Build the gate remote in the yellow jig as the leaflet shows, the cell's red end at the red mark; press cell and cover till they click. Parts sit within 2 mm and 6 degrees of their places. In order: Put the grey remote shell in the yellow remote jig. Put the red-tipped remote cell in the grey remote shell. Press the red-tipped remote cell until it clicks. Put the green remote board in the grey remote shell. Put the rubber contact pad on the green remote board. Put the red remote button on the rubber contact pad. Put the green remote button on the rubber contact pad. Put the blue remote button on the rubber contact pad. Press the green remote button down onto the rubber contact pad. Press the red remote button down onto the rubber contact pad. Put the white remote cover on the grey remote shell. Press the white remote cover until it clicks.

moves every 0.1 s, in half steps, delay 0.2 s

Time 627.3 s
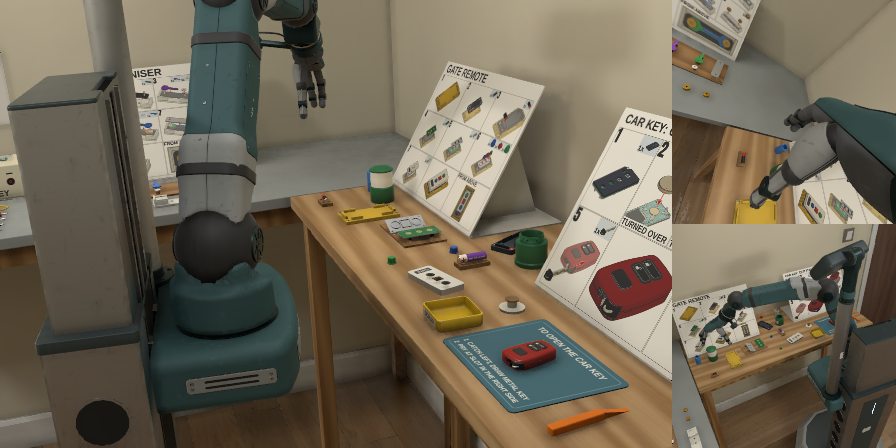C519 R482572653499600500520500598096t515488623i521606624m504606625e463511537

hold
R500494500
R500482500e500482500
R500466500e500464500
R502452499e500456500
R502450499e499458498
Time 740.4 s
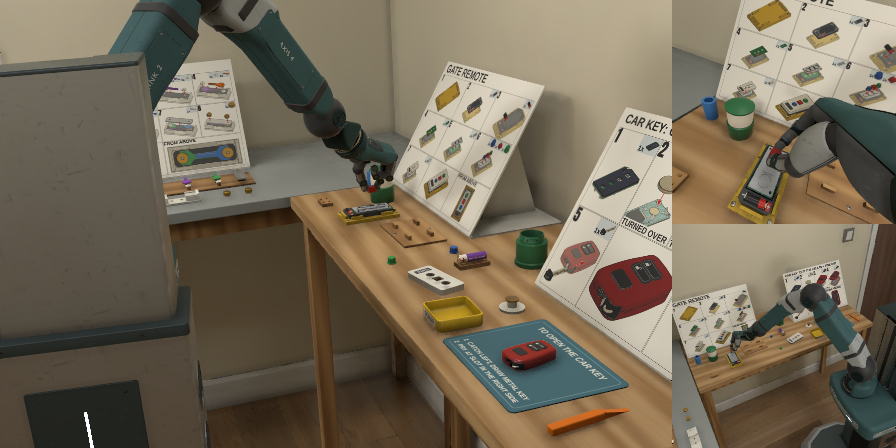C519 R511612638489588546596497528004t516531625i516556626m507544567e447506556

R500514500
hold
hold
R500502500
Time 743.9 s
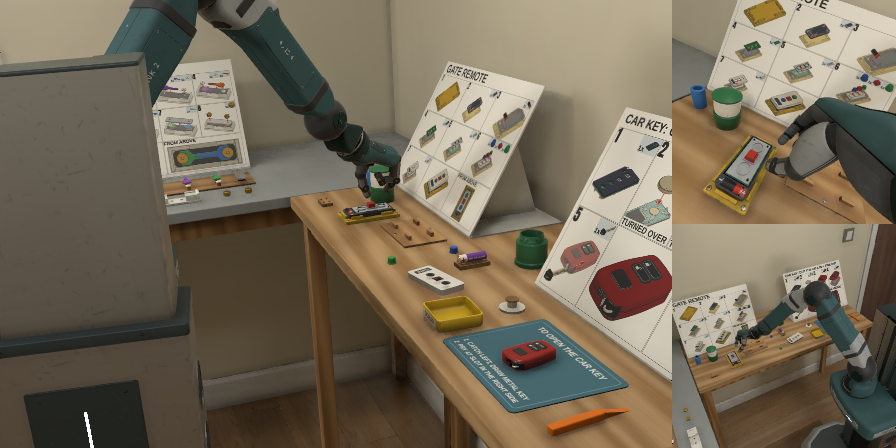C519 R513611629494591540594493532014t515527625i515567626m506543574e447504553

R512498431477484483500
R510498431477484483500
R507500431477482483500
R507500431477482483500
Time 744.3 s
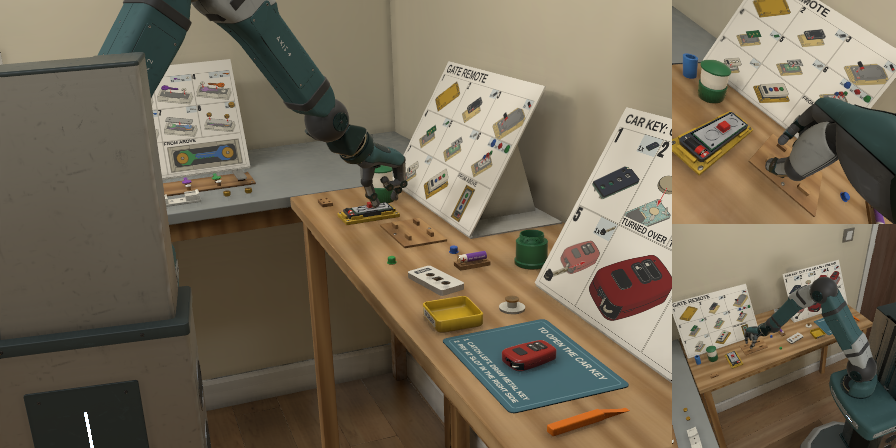C519 R517611612504597523587486546014t515527625i515567626m506543574e446499545

R505500432476482484500
R504500434476482484500
R499500435477482485500
R497500434475482487500
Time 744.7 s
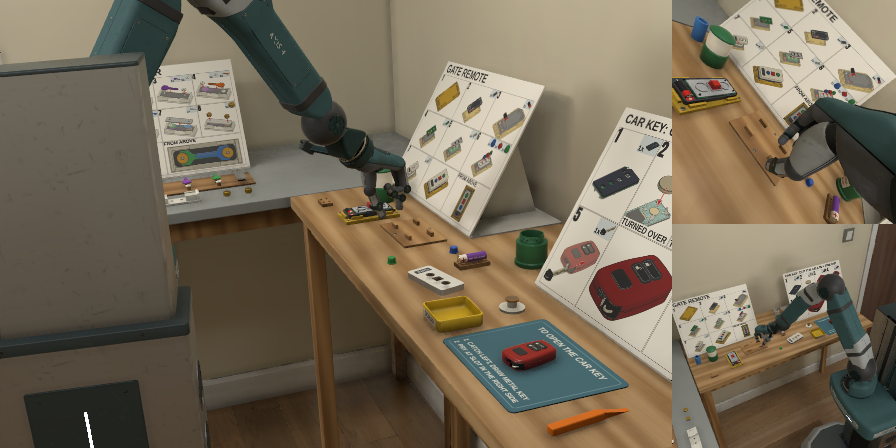C519 R518611597515599507578484561014t515527625i515567626m506543574e444496539

R495500436475482487500
R493502437475482487500
R493502440477482488500
R493500446478484490500
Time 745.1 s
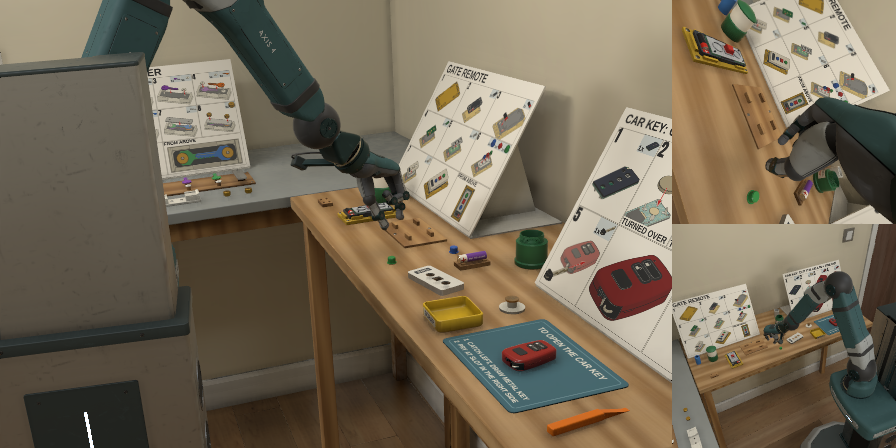C519 R517611584524597494568488572014t515527625i515568626m506543574e442494535

R494502453481486490500
R493508461485488492500
R495516473489492496500
R498520486493496498500
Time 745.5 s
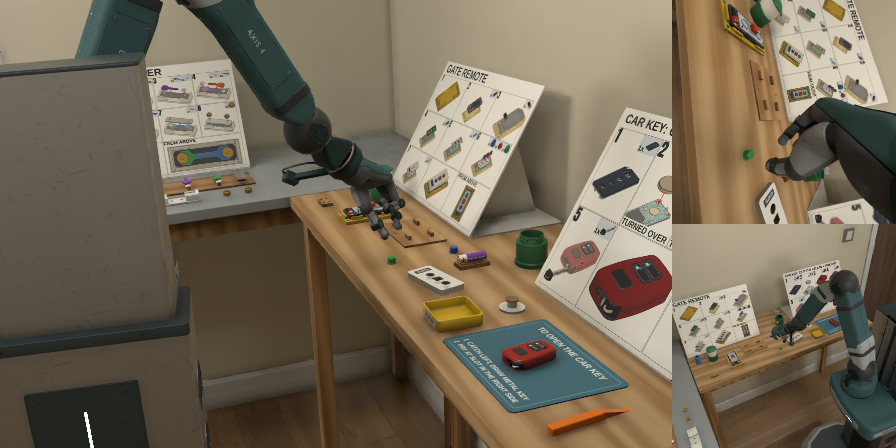C519 R515612572534592482558495582014t515527625i515568626m506543574e439492531

R499516493
R500506497
hold
hold
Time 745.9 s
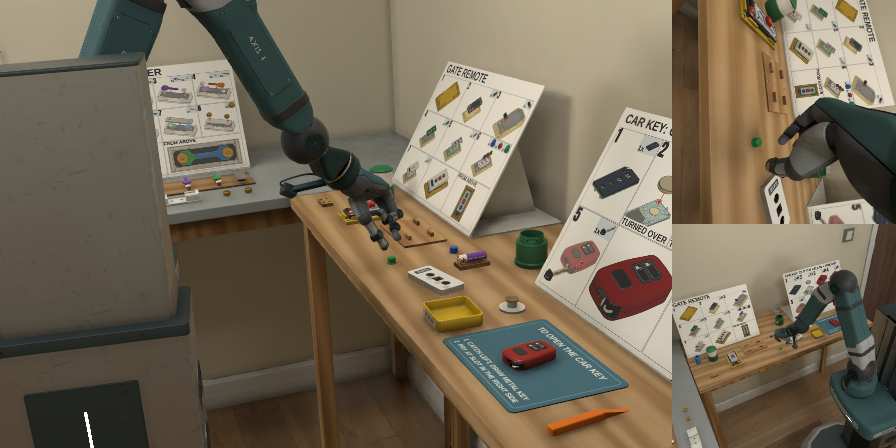C519 R515615570535591480556497583014t515527625i515568626m506543574e440492531

R501510510500498500500
R502522517
R502526517500498500500
R500526513500498500500
R499524508
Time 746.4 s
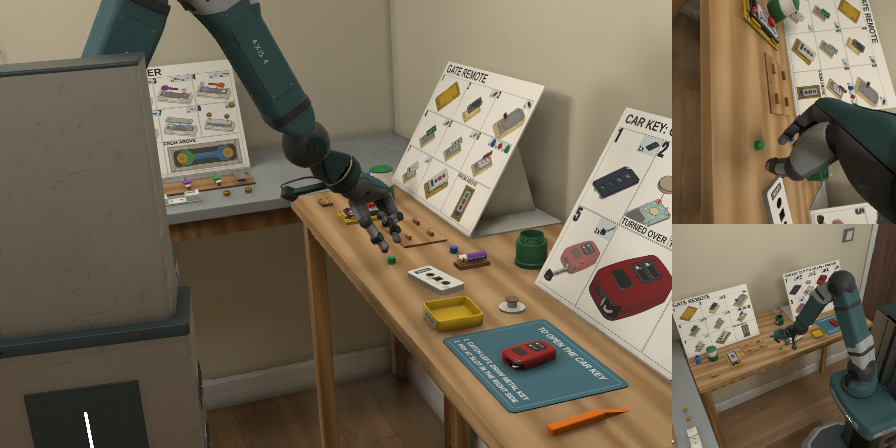C519 R515617572536591480555497583014t515527625i515568626m506543574e443494533

R498522504
R498516501
R500512500
R500508500
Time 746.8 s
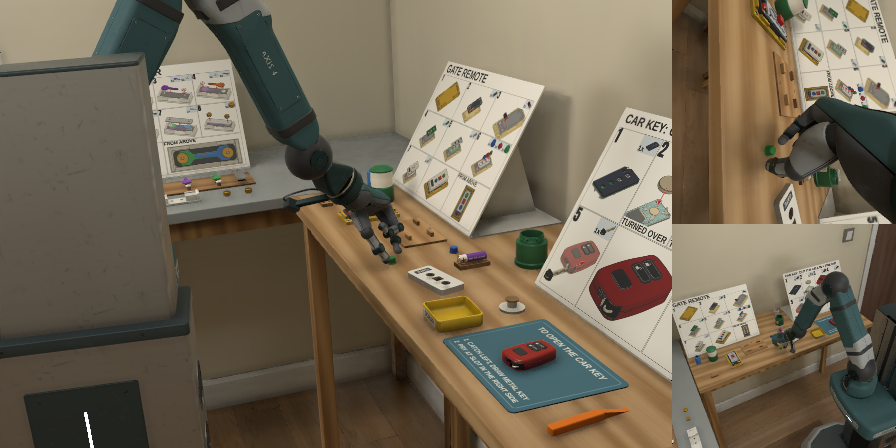C519 R515623573536591481554497584014t515527625i515568626m506543574e447497536

hold
Rt500506500i500494500
hold
Rt501506500i500494500
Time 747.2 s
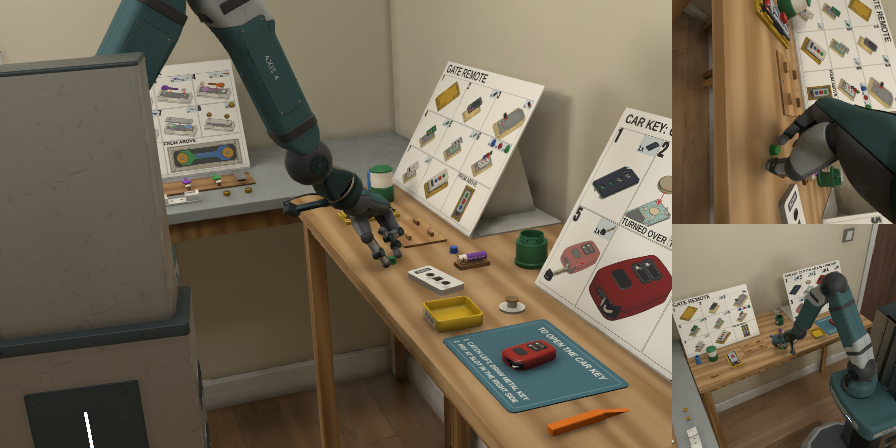C519 R515624573536591481554497584013t514527625i515567626m506543574e448497537

Rt501506500i500493500
Rt502506500i501494500
Rt502507500i501493500
Rt502503499i501497499
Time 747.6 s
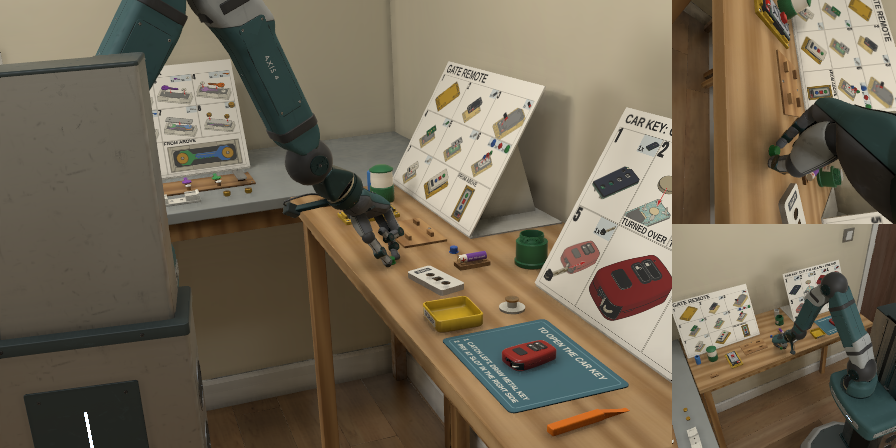C519 R515624573536591481554497584005t513532625i515560626m506543574e448497537

Rt502507498i501494498m500500499
Rt502508497i501493497m500500497
Rt502509498i501493498
Rm500500497
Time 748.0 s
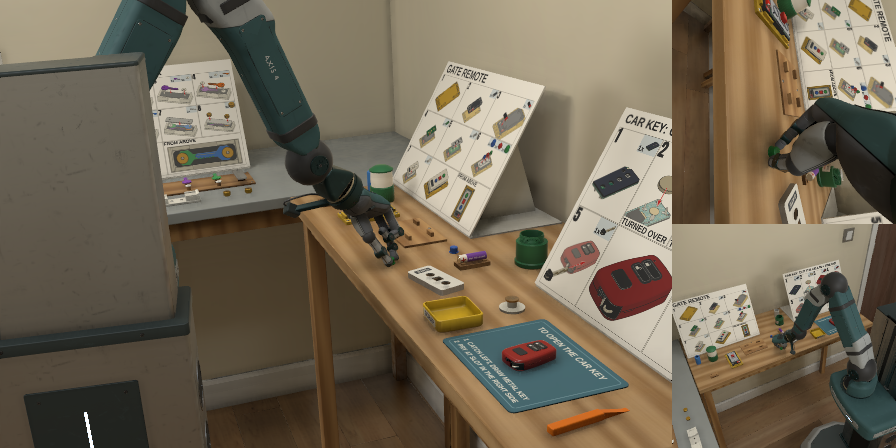C519 R515624573536591481554497584003t514533625i516557626m506544574e448497537

Rm500500497
hold
R498498501m500500497
R498482501
R500462503t502507498m500500498
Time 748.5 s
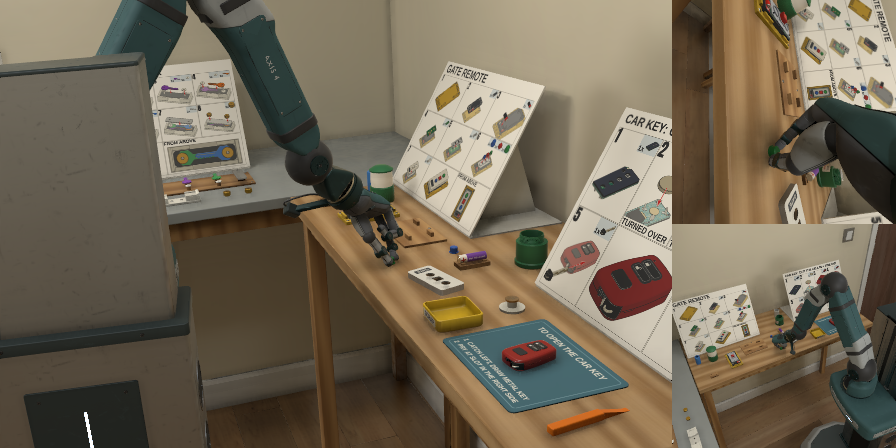C519 R515624573536591481554497584002t514534625i516557626m506544569e448497537

R503446513500498500500t501506498i500494498
R508440530500494500500
R511458559500490500500i501494498m500500501
R516482586500486500500
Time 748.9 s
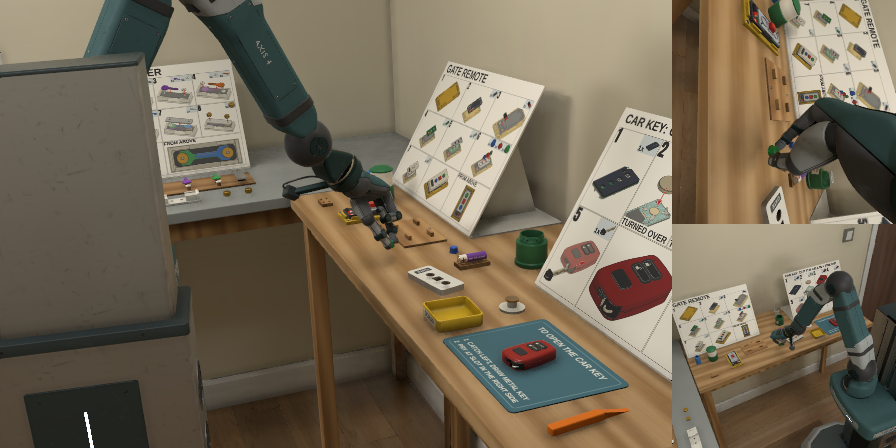C519 R516615576536591481553496585002t514534625i516557626m506544567e443494534

R515496603500484500500
R509500606500484500500
R502500607502484499500
R499500609502484499500
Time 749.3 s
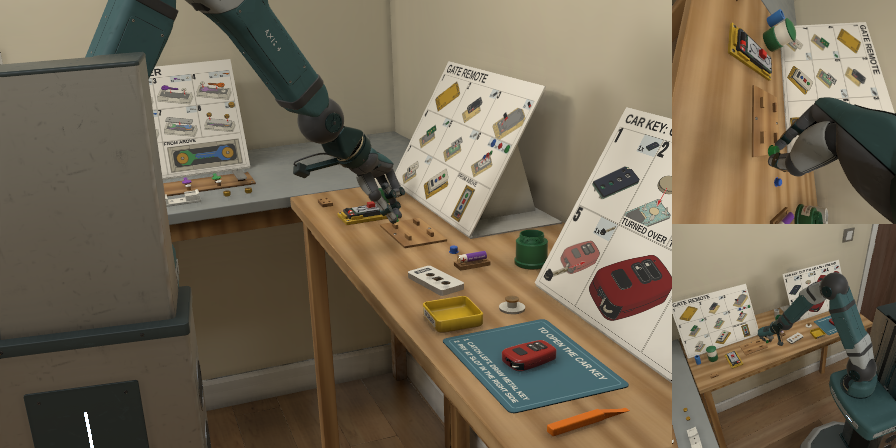C519 R519611594538591485544497590002t514534625i516557626m506544568e443495539

R493500609500484500500
R488500605500484500500t501507498i501493498
R484500595502486499500t501508498m500500499
R482500587502488499500
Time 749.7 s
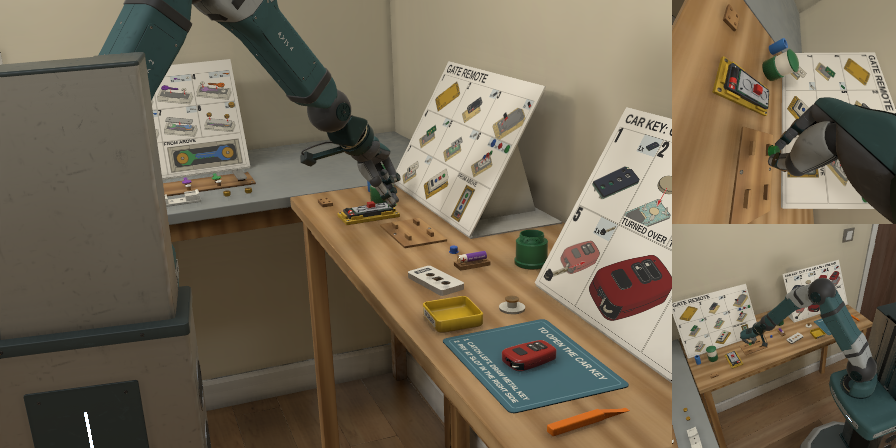C519 R519611620539591490531497595002t514534625i516557626m506544568e446502551

R483502575503490500500m500500498
R485508566502492499500t501507498m500500499
R486518549500492500500t501506499i501494498
R489526530m500500501
